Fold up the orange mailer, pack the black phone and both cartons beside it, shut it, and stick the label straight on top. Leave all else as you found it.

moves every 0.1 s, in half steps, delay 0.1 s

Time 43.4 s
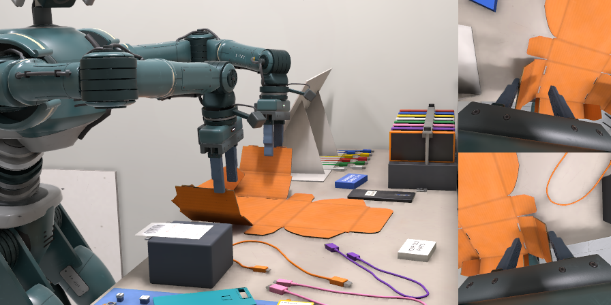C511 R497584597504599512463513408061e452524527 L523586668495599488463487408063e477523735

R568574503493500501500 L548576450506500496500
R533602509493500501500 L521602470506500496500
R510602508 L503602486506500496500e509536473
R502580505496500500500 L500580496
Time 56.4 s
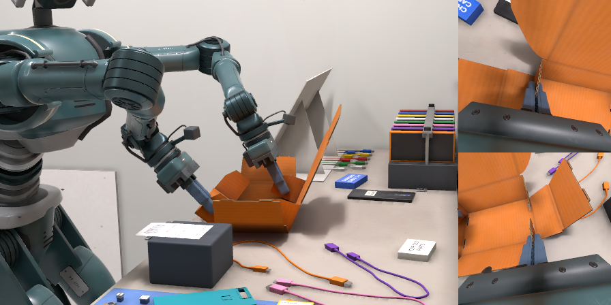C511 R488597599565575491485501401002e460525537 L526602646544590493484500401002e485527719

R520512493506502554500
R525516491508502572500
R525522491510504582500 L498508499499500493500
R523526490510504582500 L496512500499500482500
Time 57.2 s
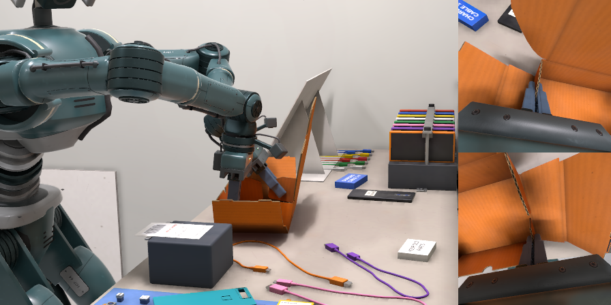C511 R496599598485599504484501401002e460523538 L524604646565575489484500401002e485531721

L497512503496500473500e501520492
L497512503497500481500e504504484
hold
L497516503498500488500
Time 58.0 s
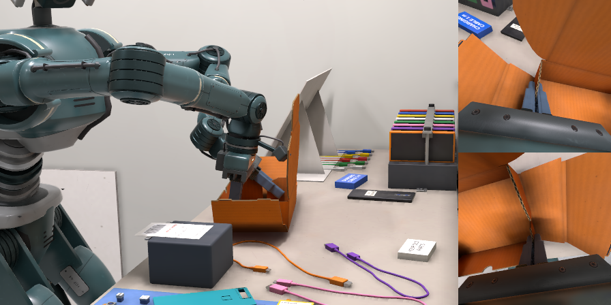C511 R496599598484599504484502401002e461524539 L523604646576564487484500401002e485533719

L497518503
hold
R501494498
R505458498
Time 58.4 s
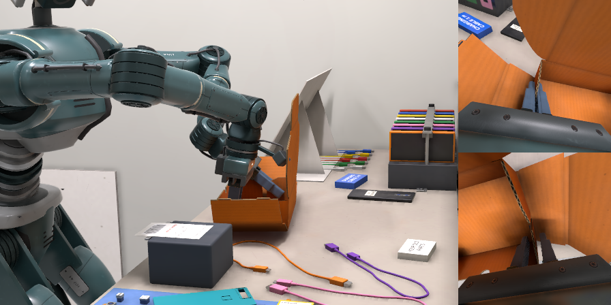C511 R496601598483598504484501401022e461525540 L523603646576564487484499401002e485533720

R509416499501500498523
R512388492502502490500 L497518503
R513386477506504481500e462442461
R517412442507504471500e436452433
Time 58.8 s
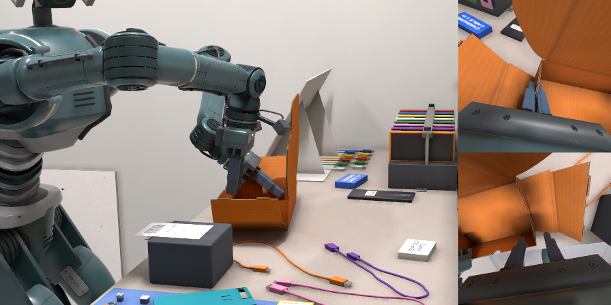C511 R497584597488599505483502401042e459518537 L523603646576564487484499401002e485533720

R520444409510504463500
R521478383512504460500
R521496379513504458500
R524524387512504460500
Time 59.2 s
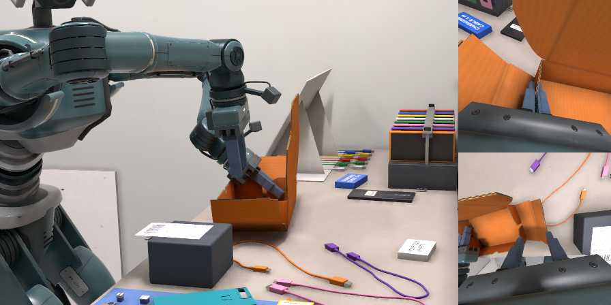C511 R501573577515598512482515403045e442513521 L523604646576564487483500401002e485533720

R530552404511504461500
R534586443507504471500
R533602481505502483500e498538495
R523576501501500492500e517518507
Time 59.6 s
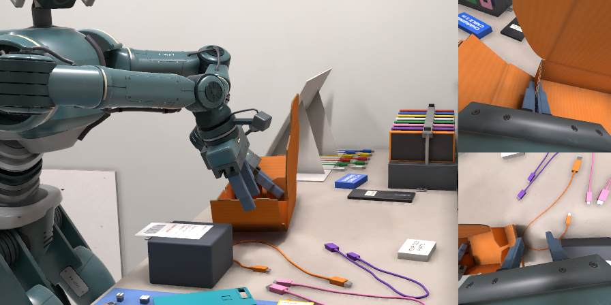C511 R507585561539590518484526405045e425523509 L523603646576564487483500401002e485533720

R511534504e511506504
hold
hold
R512498546518498503509
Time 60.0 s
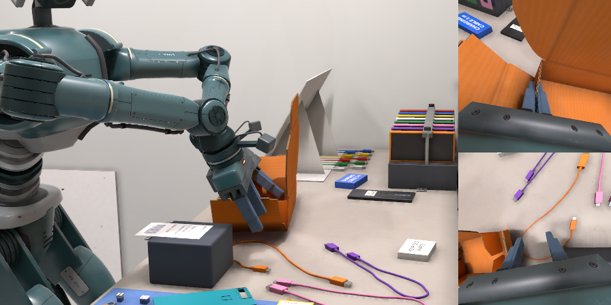C511 R509592561541589518485526405045e427526509 L523603646576563487484499401002e485533720

R523492587538496502521
R522494595549496502500
R514500579551496501516
R511512574548496498500
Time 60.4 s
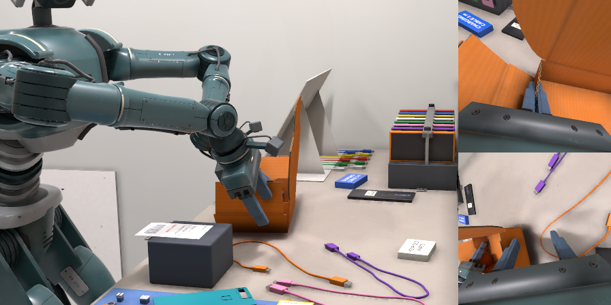C511 R513590576539582541486550414067e431528511 L523604646576564488484500401002e485533720

R513510570541498495490 L498516499499500491500
R512508567e524514514
R510504560503500499476
R508502549490502498500
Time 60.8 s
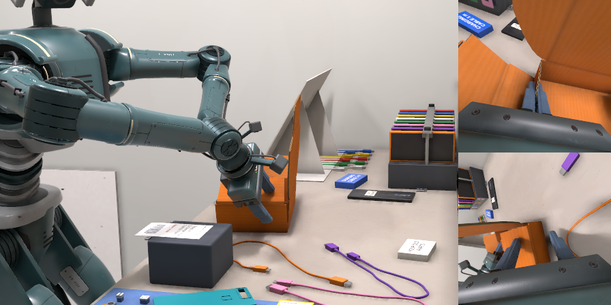C511 R515591589541569559489568428055e433535513 L523604646575565488484500401002e485533720

R507506537479506498483
R505510526463508496500
R505514515449510492496
R505516509438510488500
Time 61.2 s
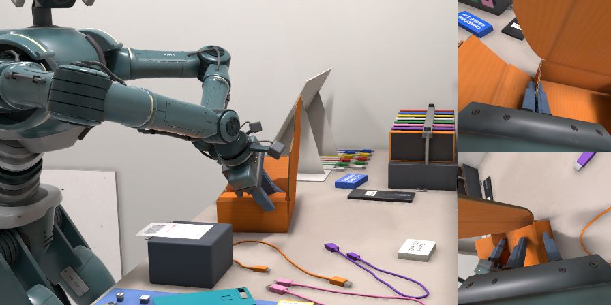C511 R516592597544578545488555417032e442529518 L523604646575564488484500401002e485533719

R505520504431512483500
R506522500434510478500e566480572
R506522500445506476500e558488571
R505514498465504484500e535498547
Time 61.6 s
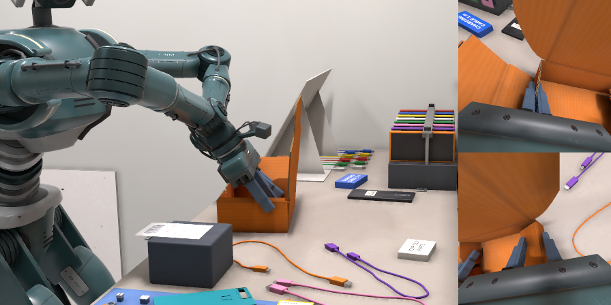C511 R516596598556583504486515402033e455523530 L523604646576564488484500401002e485533719

hold
hold
hold
R501512496493500491497
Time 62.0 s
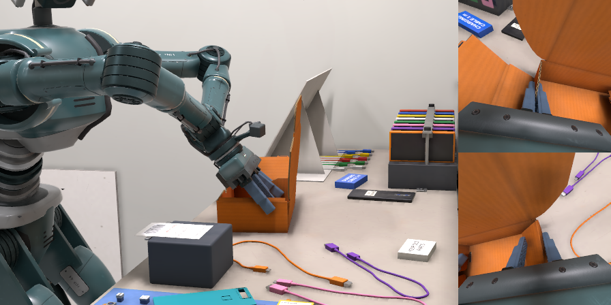C511 R516597599560580495485506401033e459523536 L523604646576564488484500401002e485533719

R502520494487500484492
R502522494488500487494
R501518496496500494474
R500516494
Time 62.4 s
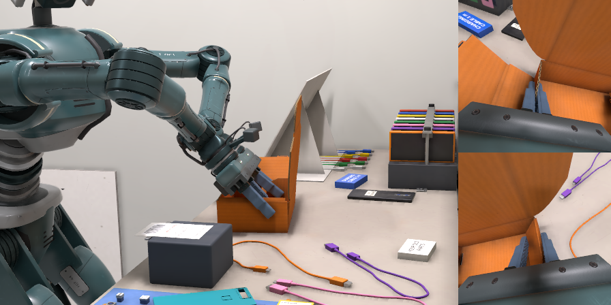C511 R516600598566574490485500401027e460525538 L523604646576564488484500401002e485533719

R500512489
R500512489
R500514489
R500518489
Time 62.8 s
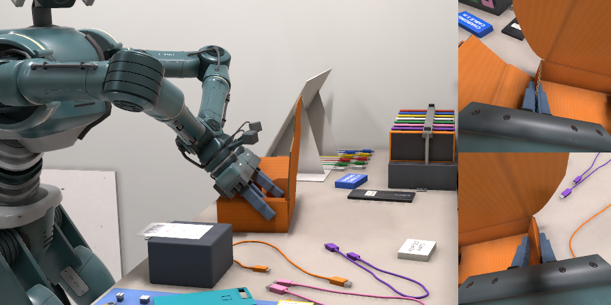C511 R516600597567574492486502401021e460526537 L523604646576564488484500401002e485533719

R500520489
hold
hold
hold
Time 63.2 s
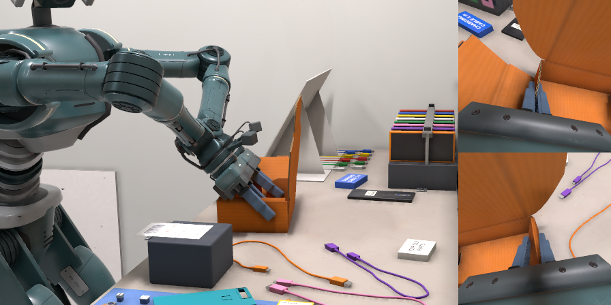C511 R516600597568573492486502401018e460527537 L523604646576564488484500401002e485533719

hold
hold
hold
hold
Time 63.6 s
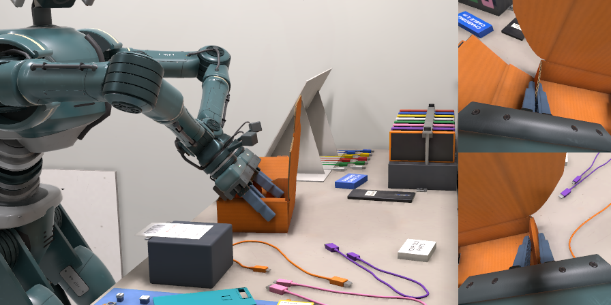C511 R516601597567573492486502401016e460527537 L523604646576564488484500401002e485533719

R500512494
R500510494
R500506494
R500502494
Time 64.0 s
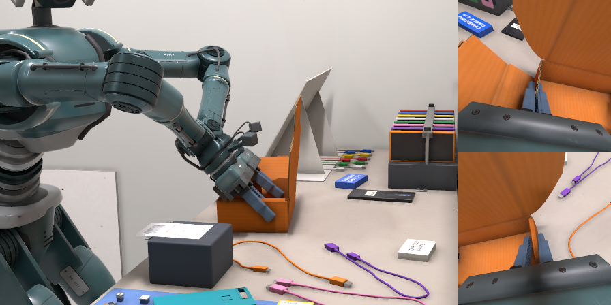C511 R516601596567574492486502401014e460527537 L523604646576564488484500401002e485533719

hold
hold
hold
hold
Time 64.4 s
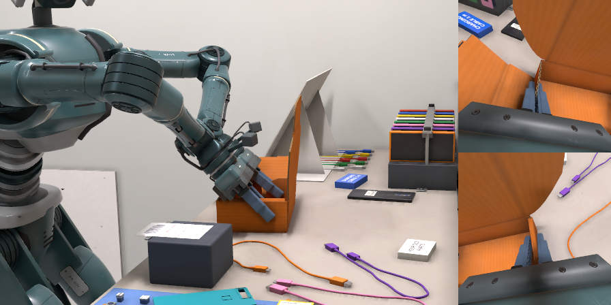C511 R516601596567574492486502401012e459527536 L523604646576564488484500401002e485533719

hold
hold
hold
hold
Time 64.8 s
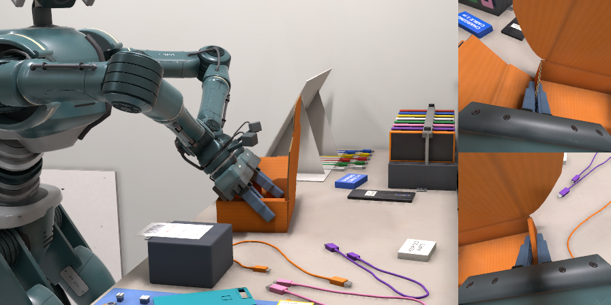C511 R516601596567574491486501401011e459526536 L523604646576564488484500401002e485533719

hold
hold
hold
hold
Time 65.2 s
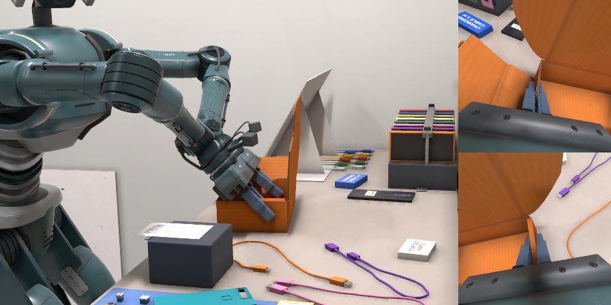C511 R516601596566574491486501401009e459526536 L523604646576564488484500401002e485533719

hold
hold
hold
hold
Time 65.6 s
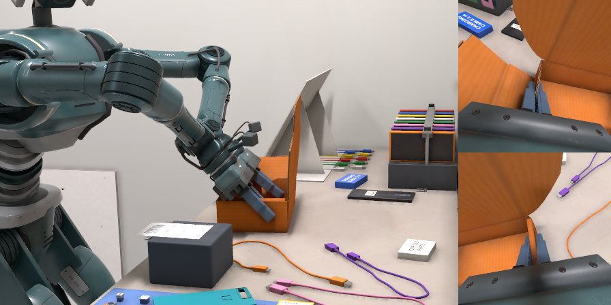C511 R516601596566574491486501401009e459526536 L523604646576564488484500401002e485533719

hold
hold
hold
hold
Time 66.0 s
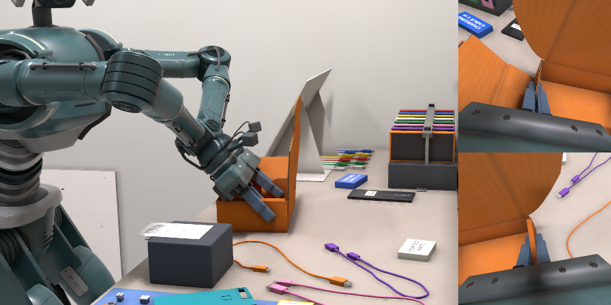C511 R516601596566574491486501401008e459526536 L523604646576564488484500401002e485533719

L500516500499500493518
hold
hold
hold
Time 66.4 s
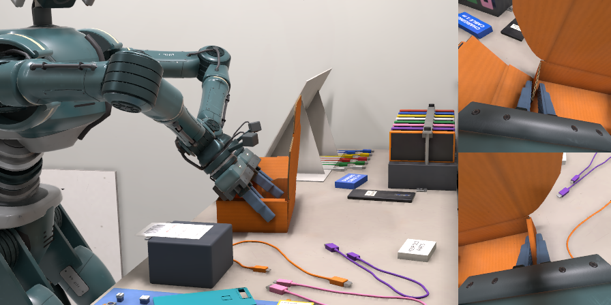C511 R516601596566574491486501401008e459526536 L523604646576563487484499401018e485533720

L492500503
L479460504
L467414508499500497525
R500500500 L466380510495500507500
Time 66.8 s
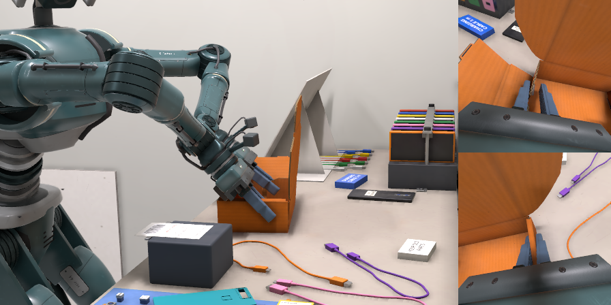C511 R516601596566574491486501401008e459526536 L520598647577563487484499401020e485532721

L472384527494502521500
L489408560492504531500
L506436593488504536500
L521466614486504540500
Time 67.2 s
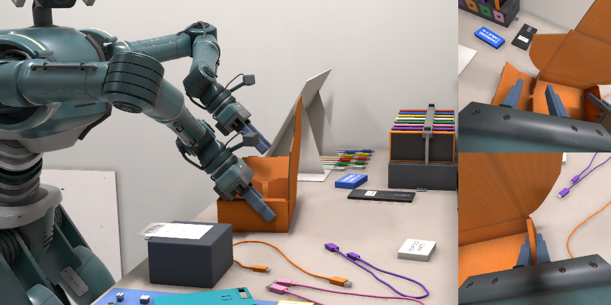C511 R516601596566574491485501401008e459526537 L516577655565574483483492402045e477518734

L533496617485506542500
L540528609486506540500
L542560584489504532500e472522526
L539594537493502523500e514524493
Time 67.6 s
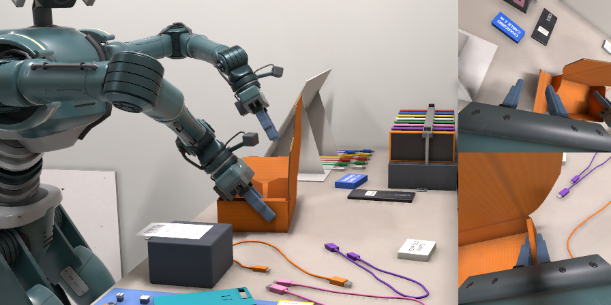C511 R516601596566574491485501401008e459526536 L523579679541587473484478404045e459519754

L531596504497502514500e533524477
L516562493e525516482
hold
hold
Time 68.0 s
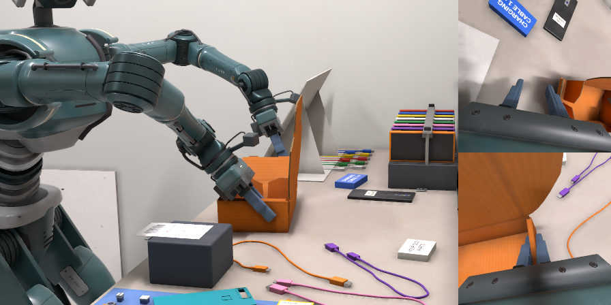C511 R516601596566574491485501401008e459526536 L528594681533590470485474405045e463523752

hold
L495494455483502506509
L489490414465504512521
L490492408455506516500
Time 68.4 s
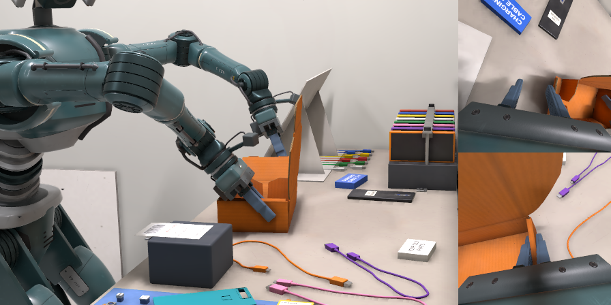C511 R516601596566574491485501401008e459526537 L527593675531588463485466407052e464523751

L491498425452506517513
L491504436454504512500
L490508433461500506489
L489506435480500503500e518514481
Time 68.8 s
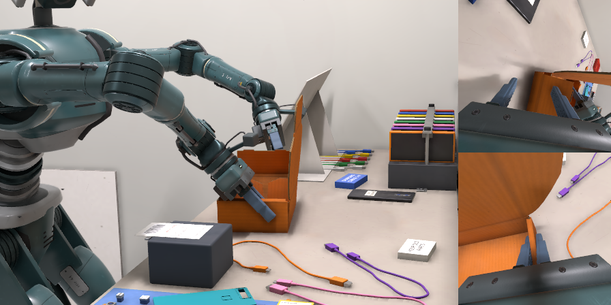C511 R516601596566574491485501401008e459526536 L525592659521574436488437423069e466530749

L490504440496500500478e530492469
L490502449510498497500
L492506462518496492484
L492512473534494486500
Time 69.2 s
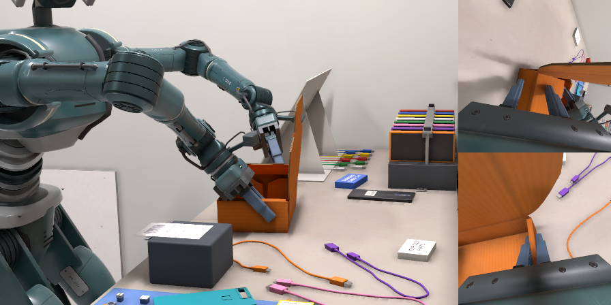C511 R516601596566574491485501401008e460526537 L524592647523572434488435425041e471530744

L492518482547492480496
L494522487557490471500
L497522492562490464500
L500526496556490462500
